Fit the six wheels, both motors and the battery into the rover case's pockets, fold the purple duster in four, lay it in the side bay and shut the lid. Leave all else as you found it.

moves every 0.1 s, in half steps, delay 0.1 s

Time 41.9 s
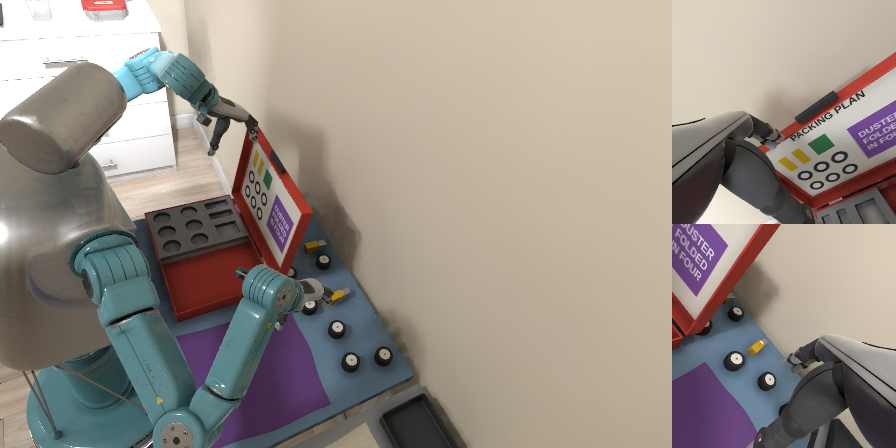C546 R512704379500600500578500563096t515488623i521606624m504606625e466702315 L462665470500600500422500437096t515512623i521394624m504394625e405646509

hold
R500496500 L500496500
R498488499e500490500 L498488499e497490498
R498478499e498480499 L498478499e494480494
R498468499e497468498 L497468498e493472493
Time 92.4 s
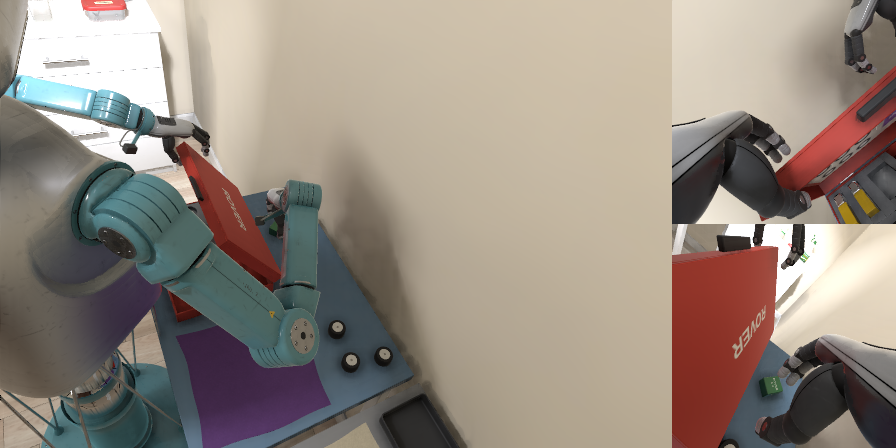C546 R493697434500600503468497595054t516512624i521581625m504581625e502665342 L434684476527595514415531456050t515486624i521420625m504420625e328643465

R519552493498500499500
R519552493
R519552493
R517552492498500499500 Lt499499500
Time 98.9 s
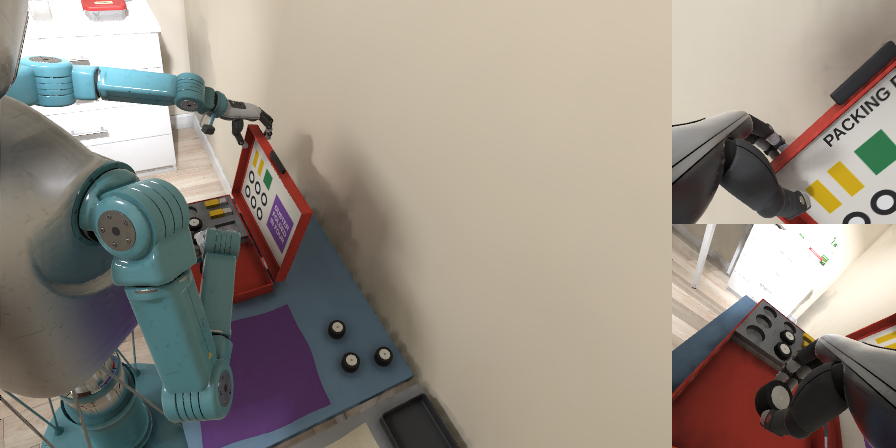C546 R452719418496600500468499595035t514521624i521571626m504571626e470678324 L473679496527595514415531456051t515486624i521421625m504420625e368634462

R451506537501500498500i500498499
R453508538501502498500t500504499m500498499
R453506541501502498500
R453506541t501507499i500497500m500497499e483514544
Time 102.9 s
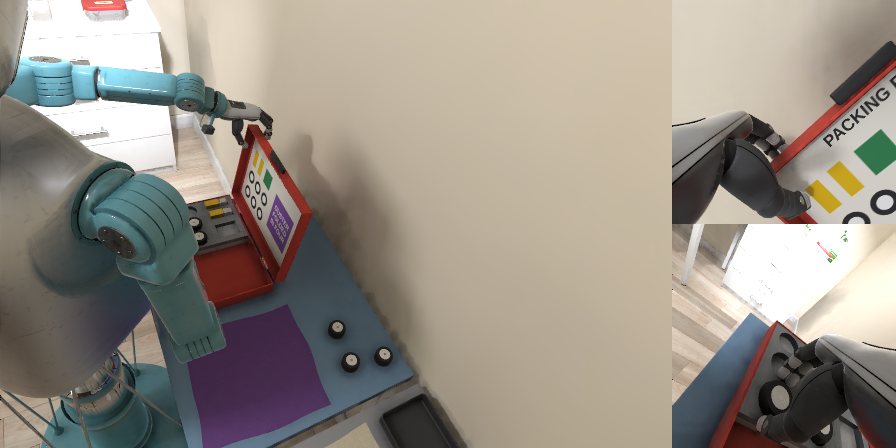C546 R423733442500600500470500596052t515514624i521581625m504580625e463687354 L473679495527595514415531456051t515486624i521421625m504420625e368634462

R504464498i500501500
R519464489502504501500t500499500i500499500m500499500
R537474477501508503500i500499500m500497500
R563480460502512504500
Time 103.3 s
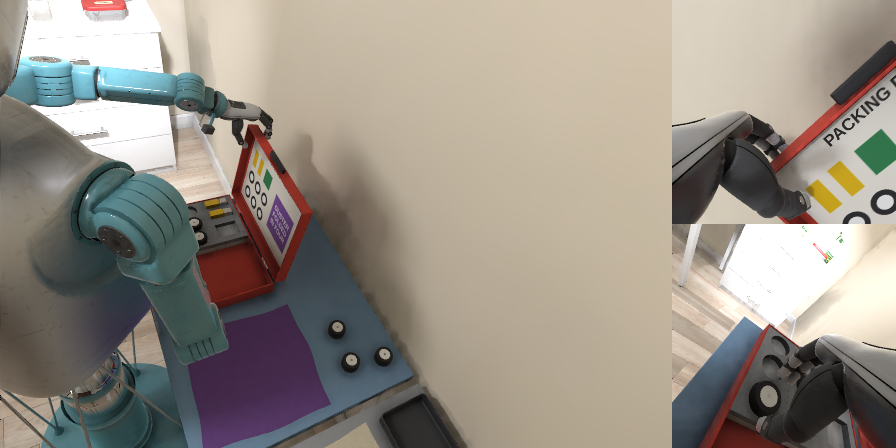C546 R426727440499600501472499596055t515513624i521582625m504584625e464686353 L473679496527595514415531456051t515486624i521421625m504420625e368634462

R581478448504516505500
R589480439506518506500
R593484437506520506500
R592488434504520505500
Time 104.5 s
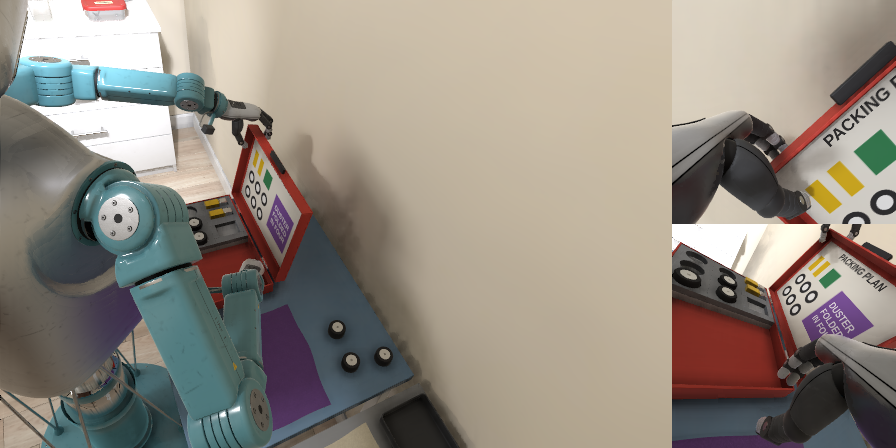C546 R482724401496600507520494598054t515512624i521581625m504582625e486658306 L473679495527595514415531457051t515486624i521421625m504420625e368634462

R607516473495522497500
R609512477495522497500
R610508480495520497500
R610508483497518498500
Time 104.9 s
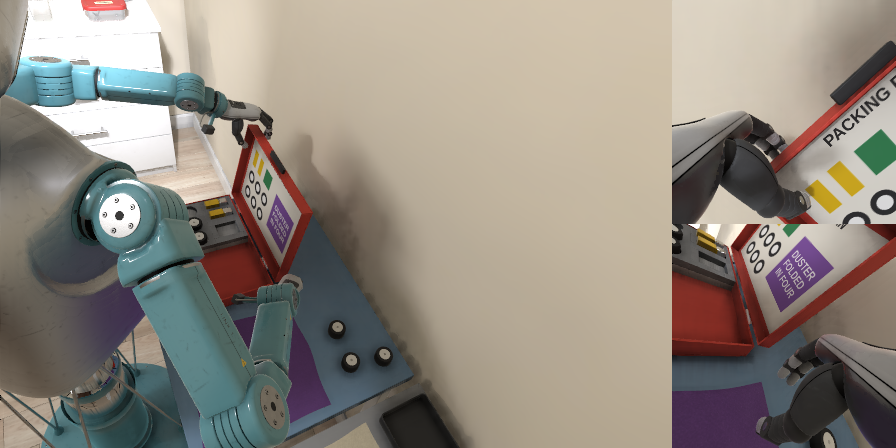C546 R506727396499600504536497593054t515512624i521581625m504582625e491651304 L473679496527595514415531456051t515486624i521421625m504420625e368634462

R609508484496518499500
R603508487496518499500
R593508490497516498500
R570510492498512499500
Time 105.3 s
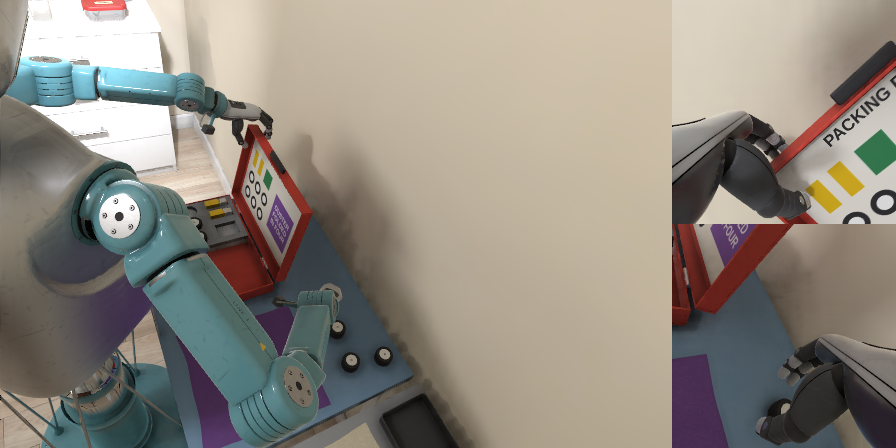C546 R529728392499600501547499588054t515512624i521581625m504582625e500646309 L473679496527595514415531456051t515486624i521421625m504420625e368634462

R547510495498506499500
R523506498
R506502499498502499500
hold
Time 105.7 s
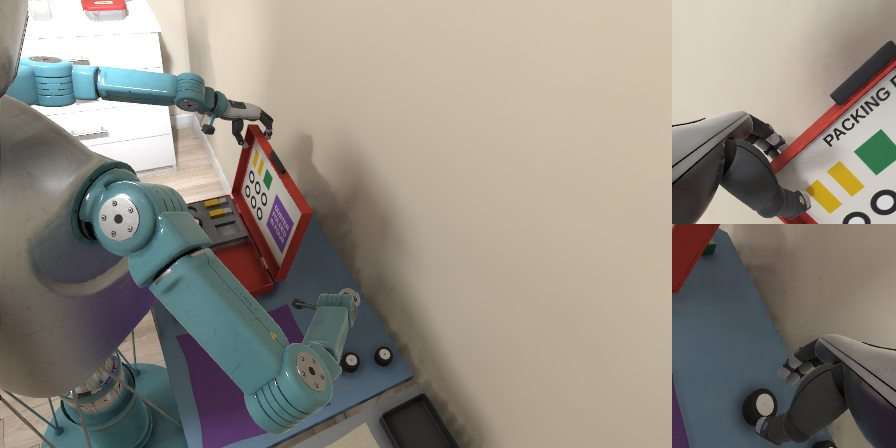C546 R537730392500600500551500586054t515512624i521581625m504582625e505644313 L473679496527595514415531456051t515486624i521421625m504420625e368634462

hold
R500514500
R501528498
R499532497
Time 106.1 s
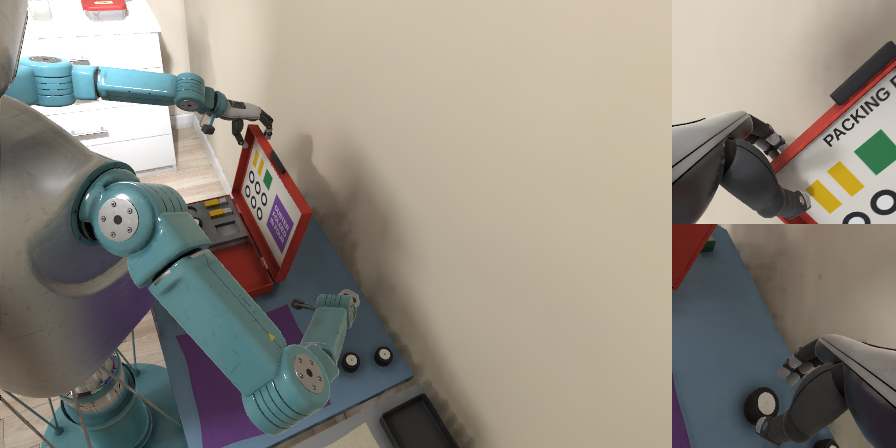C546 R537732392500600500552500586054t515512624i521581625m504582625e504646313 L473679496527595514415531456051t515486624i521421625m504420625e368634462

R498530499t500503500i500497500m500497500
R500524500t500505500i500495500m500495500
R500518500i500495500
Rt500504500i500495500m500495500
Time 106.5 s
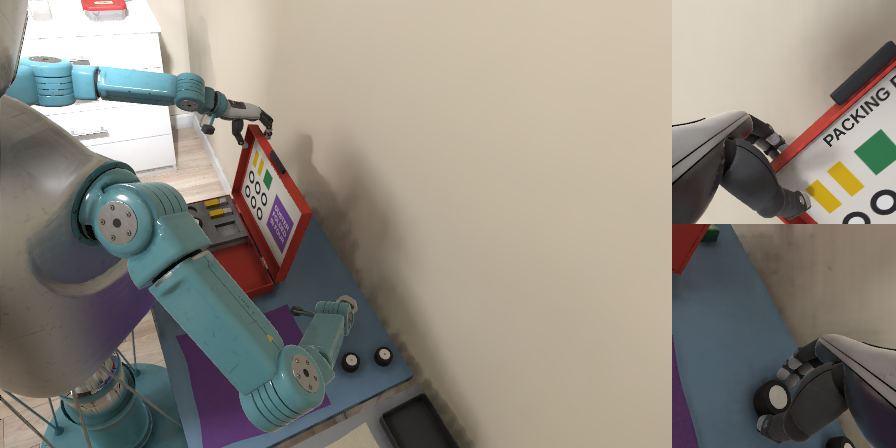C546 R537738391500600500552500586047t515515624i521578625m504578625e503649315 L473679496527595514415531456051t515486624i521421625m504420625e368634462

Rt500504500i500496500m500495500
Rt500504500i500497500
R500500500t500504500i500497500m500496500
Rt499500500i500499500m499500500
Rt500509499i500493499m500498500
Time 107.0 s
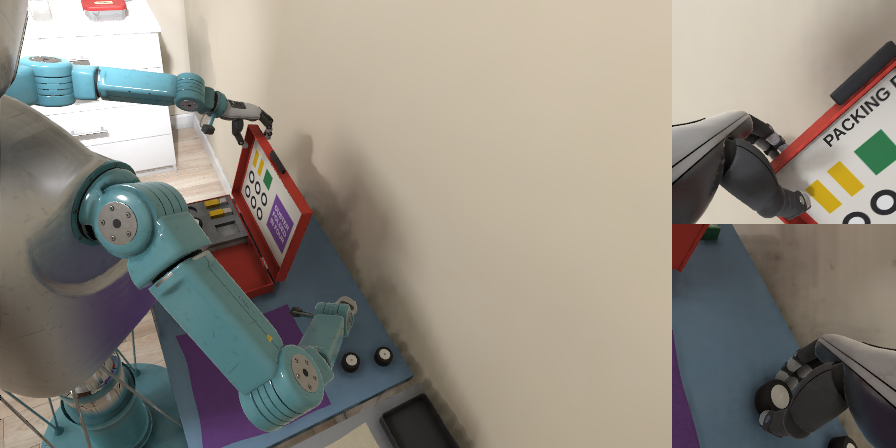C546 R537738391500600500552500586038t515520624i521573626m504573625e503650315 L473679496527595514415531456051t515486624i521421625m504420625e368634462

Rt501518496i500488497m500495498
R497494501t502521495i499487497m500494498
R494482501t502516496i499489497
R479470503499498502500i499489498m500494499
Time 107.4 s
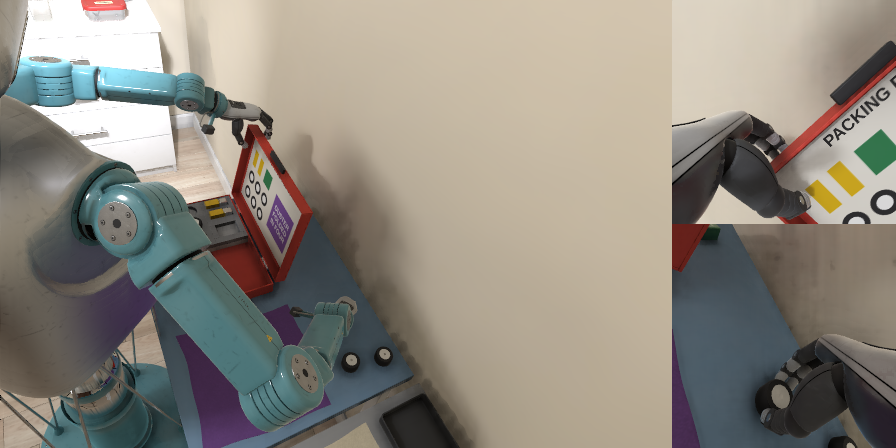C546 R537738391500600500552500586034t515522624i521571625m504572625e502650315 L473679496527595514415531456051t515486624i521421625m504420625e368634462

R457464507498494503500t501513497i500490498
R435462511497492505500t501512498m501495499
R416458514494492506500t501511498i500491498
R406456514494492508500t501510498i499493498m501496499e494490484
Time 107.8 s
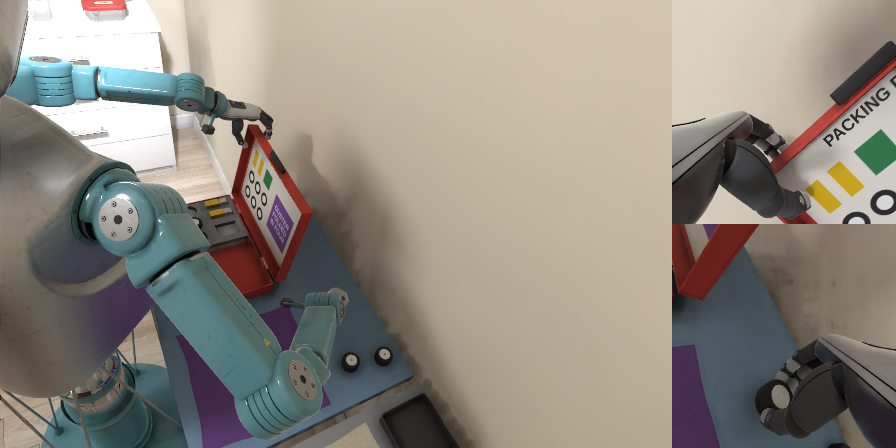C546 R528731393498600498548502587034t515522624i522571625m504571625e501647311 L473679496527595514415531456051t515486624i521421625m504420625e368634462

R405454516494490508500t501509498i499494499m500497499e498490489
R405456516494488508500t501508499i499495499e499494494
R405456516496488509500
R405458520498488511500
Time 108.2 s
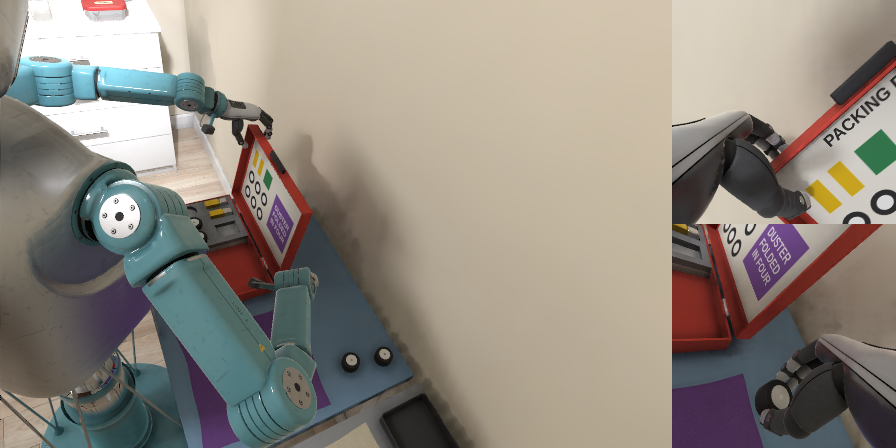C546 R508721396494600494542508590035t515521624i521571625m504571625e500646308 L473679496527595514415531456051t515486624i521421625m504420625e368634462

R406462529498488511500
R412472542499488509500m500498500
R416482557503490507500
R420492569504492505500t500508499
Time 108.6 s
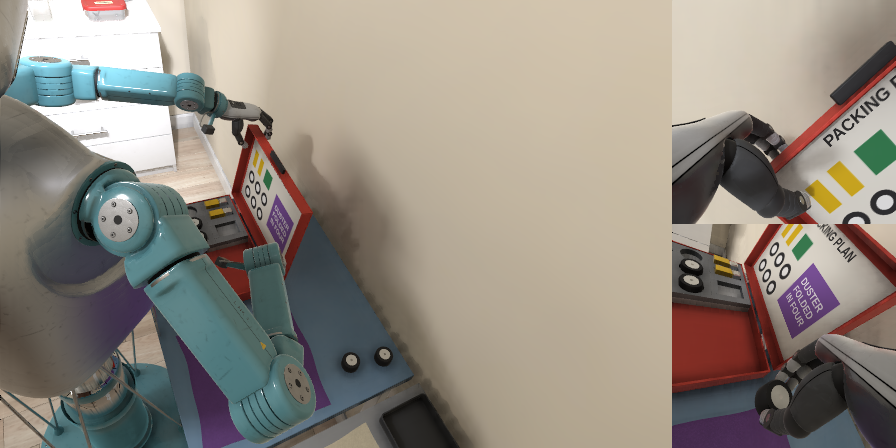C546 R488713402488599491533512594035t515521624i521571625m504571625e500651312 L473679495527595514415531456051t515486624i521421625m504420625e368634462

R425500575504494501500t500507499i500495499
R429506580504494498500
R433510582504494498500t501506499i500496499
R434510584502496497500
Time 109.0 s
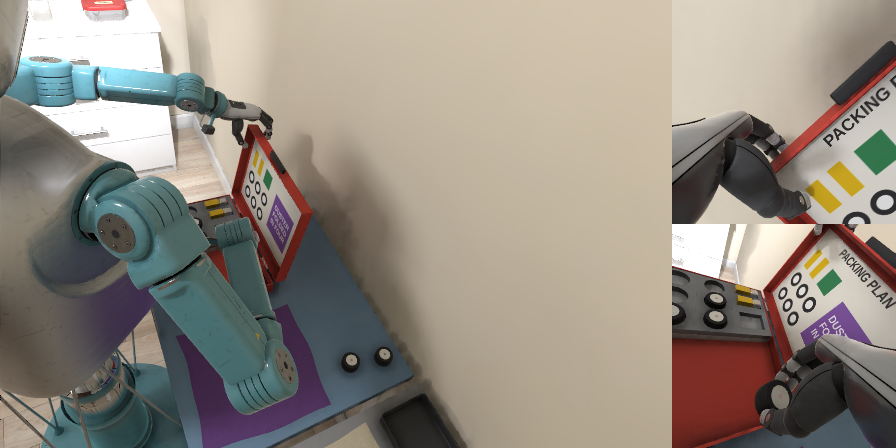C546 R471713417488599493528510595035t515521624i521571625m504572625e494668328 L473679496527595514415531456051t515486624i521421625m504420625e368634462

R434510584502496497500
R433512585505496496500
R434514584505496496500
R434514584503496495500
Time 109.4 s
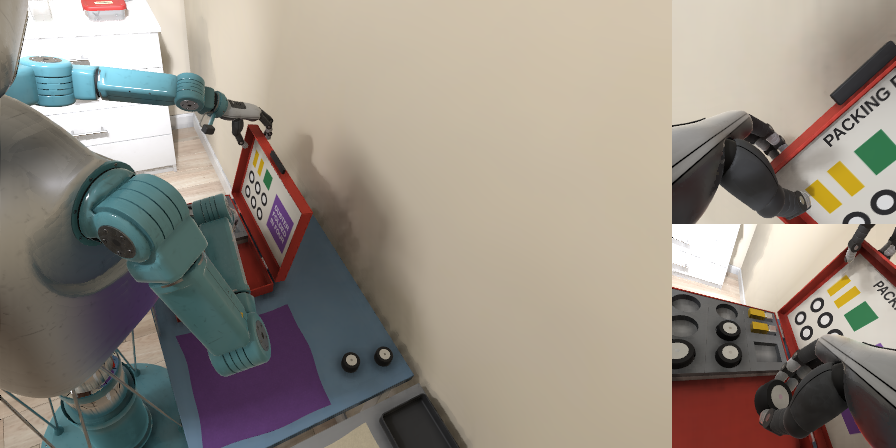C546 R457715436491599495526507596035t516521624i521571625m504571625e482681348 L473679496527595514415531456051t515486624i521421625m504420625e368634462

R436514585503498495500
R436516585504498493500t500507498e450506582
R436518585504498493500e468494587
R440518582505498496500t500508499i500495500e468488584
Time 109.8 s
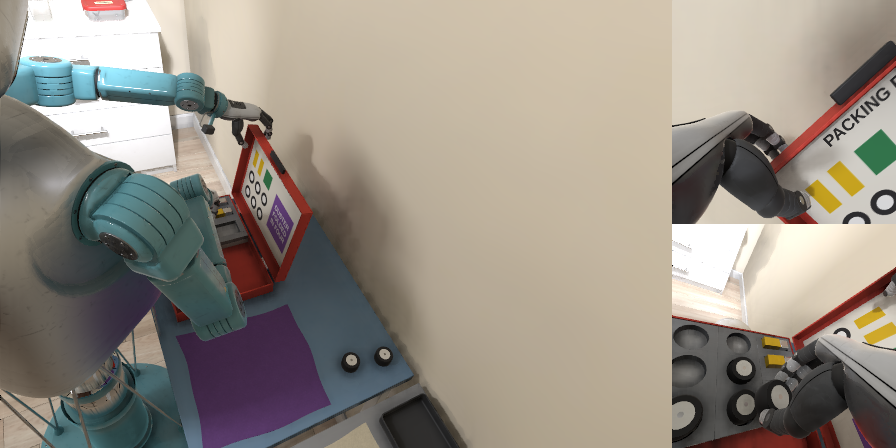C546 R443719454495600497524505597035t516521624i521571625m504571625e469684366 L473679496527595514415531456051t515486624i521421625m504420625e368634462

R444520580505498496500t500510499i500493499m500497499e457486575
R449520569503498495500t500512498i499492498m500496498
R462518554t501510498i499493498
R477520535503500499500t501508499i499495499m501497499
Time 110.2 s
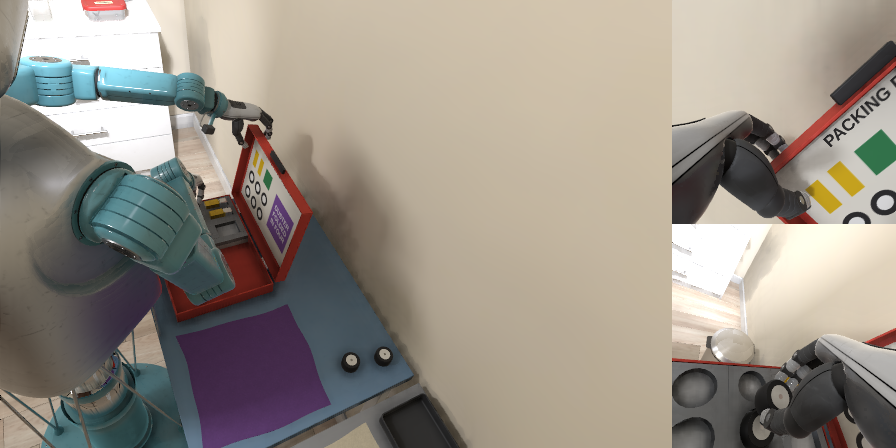C546 R430723471499600499522501598034t515521624i521571625m504571625e461681383 L473679496527595514415531456051t515486624i521421625m504420625e368634462

R489528517
R498524503
R500512500
hold
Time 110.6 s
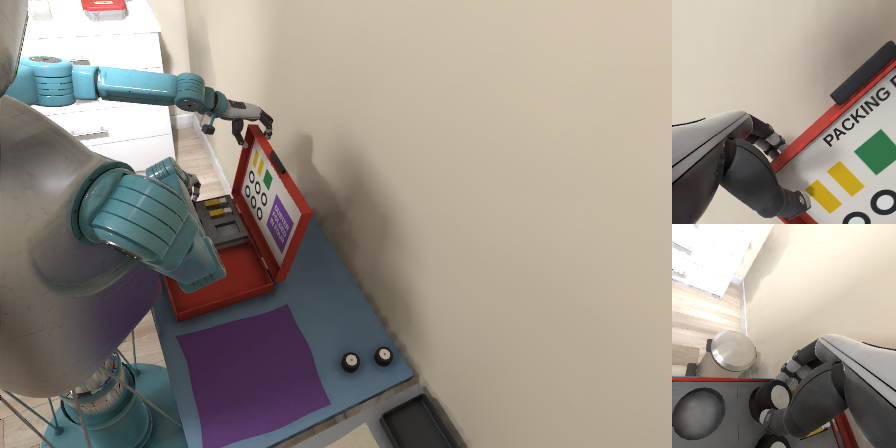C546 R427728476500600500522500598035t515521624i521571625m504571625e456680387 L473679496527595514415531456051t515486624i521421625m504420625e368634462

Rt500507499m500498500
Ri500496500
Rt500506499
R500502500i500496499
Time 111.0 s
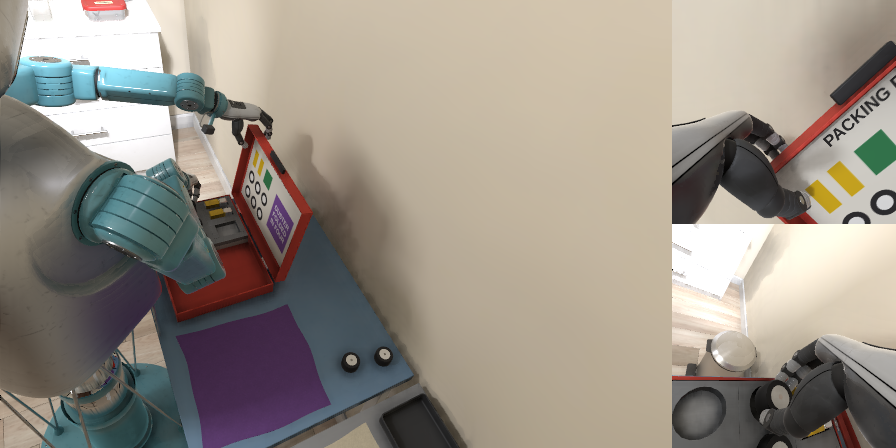C546 R427728476500600500522500598035t515521625i521571626m504572625e456680387 L473679496527595514415531456051t515486624i521421625m504420625e368634462

R500508500t500505499
R500512500t500504499i500497499m500498499
R500514500
R500516500t501506499
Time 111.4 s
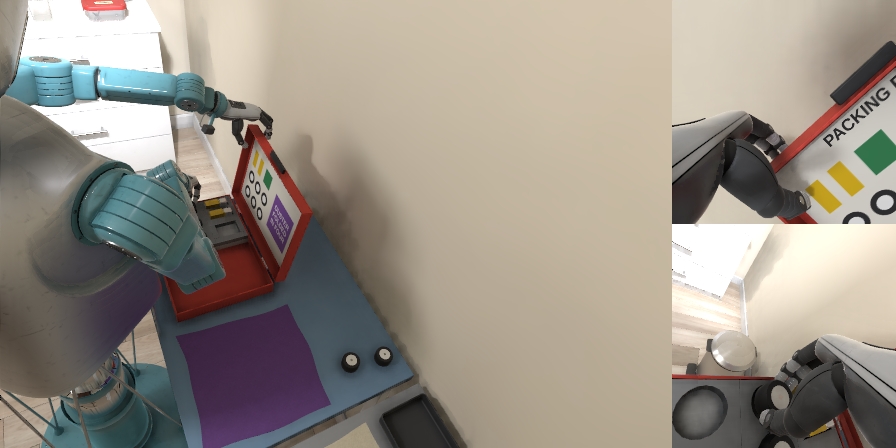C546 R427730476500600500522500598036t515520624i521571625m504571625e456680387 L473679496527595514415531456051t515486624i521421625m504420625e368634462

R500516500t501509498i499495499m500498499
R501514498t501511498i499494499m500497499
R500510500t500505500i500497500m500498500
R500504500t500499500i501500500m500499500
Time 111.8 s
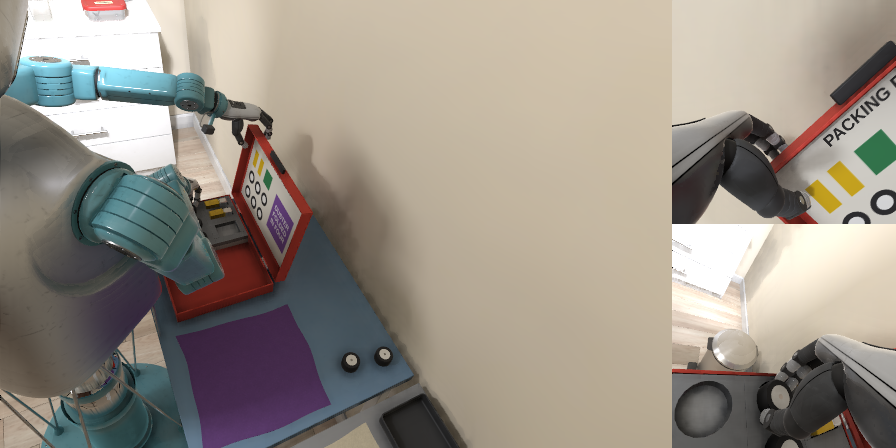C546 R427733475500600500522500598035t516521624i521571625m504571625e456680386 L473679496527595514415531456051t515486624i521421625m504420625e368634462

Rt500498500i501501500m500501500
Rt500498500i500502500m500502500
Rt500497500i500503500m500503500
Rt500497500i500504500m500503500
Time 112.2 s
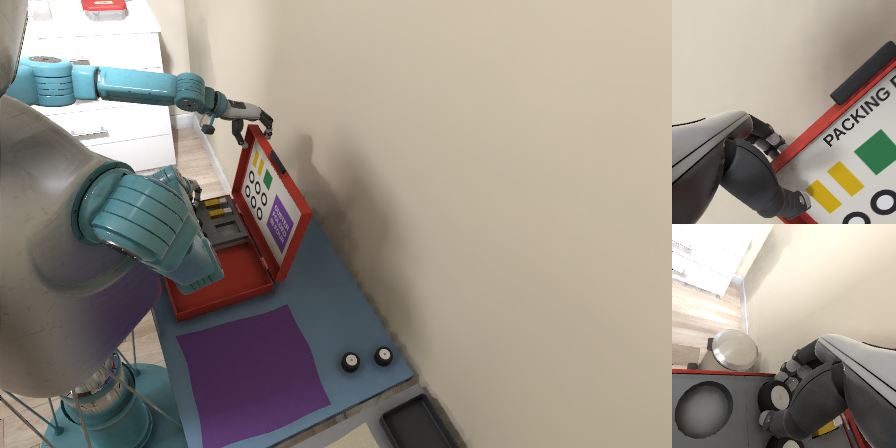C546 R427733476499600500522500598038t515519624i522572625m504572625e456680386 L473679496527595514415531456051t515486624i521421625m504420625e368634462

Rt500494500i500508500m500505500
Rt500494500i499509500m500505500
Rt500494500i499509500m500505500
Ri500509500
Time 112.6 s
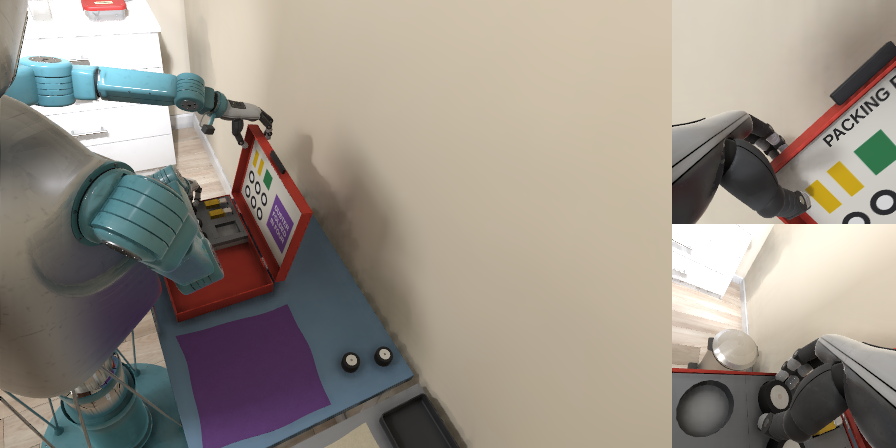C546 R427733475499600500522500598045t515515624i521574625m504577625e456680386 L473679495527595514415531456051t515486624i521421625m504420625e368634462

R502492501t500495500i500512500m501505500
R502472501i501512500m501505500
R507462493500502500500t500500501m500502500
R518468476500504500500t500502500i500498500m500499500
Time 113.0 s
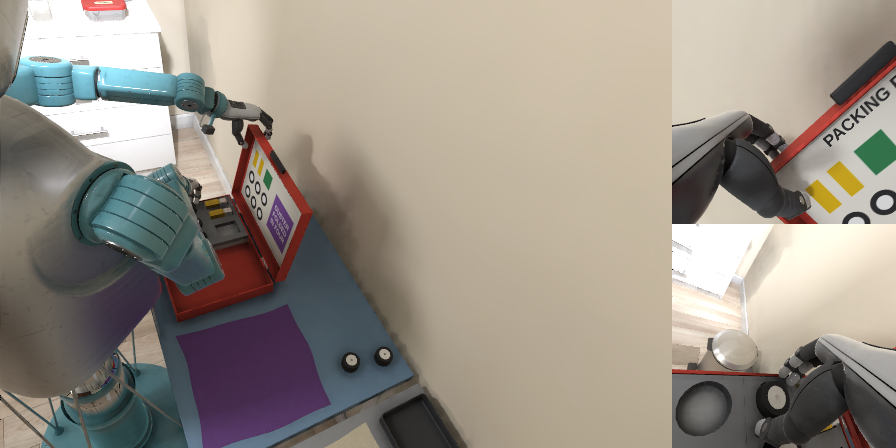C546 R427731475500600500522500598059t515510624i521585625m505582625e456680386 L473679496527595514415531456051t515486624i521421625m504420625e368634462

R532474452501508503500t500503500i500495501
R550474430502514504500i500495501
R559474416502518504500e556514424
R562476411503520502500e560506422
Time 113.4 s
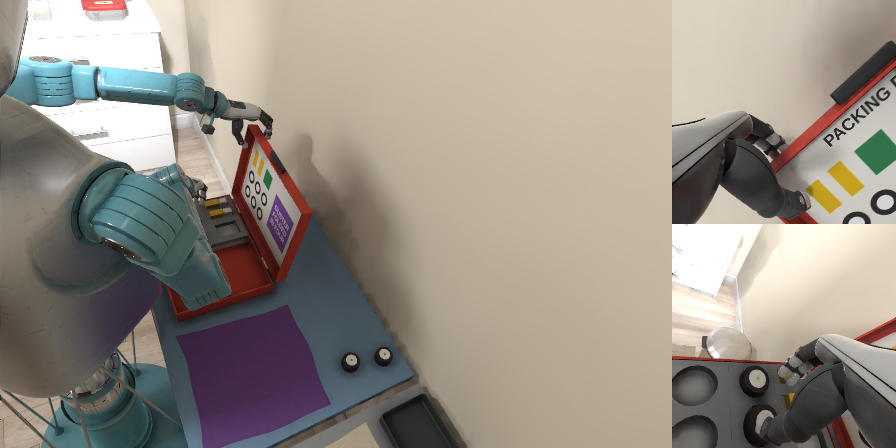C546 R434724466498600501528499596055t515512624i521583626m504582625e462683377 L473679496527595514415531456051t515486624i521421625m504420625e368634462

R563478410503522502500i500499500e551502416
R564480408501522503500
R564482408501524503500
R564484408501528503500
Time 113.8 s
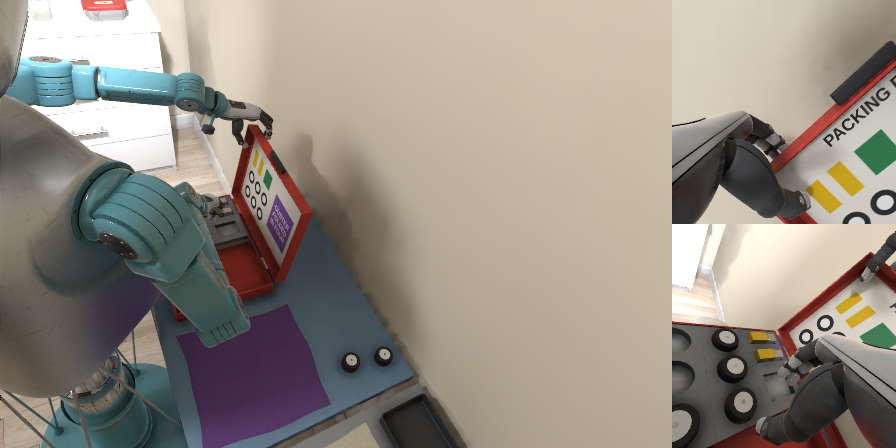C546 R447719447496600504542498591054t515512624i521581626m504581625e473684359 L473679496527595514415531456051t515486624i521421625m504420625e368634462

R566488409499530502500
R567492410499534502500
R569498411497536501500e522472416
R572502414497536501500e524466422
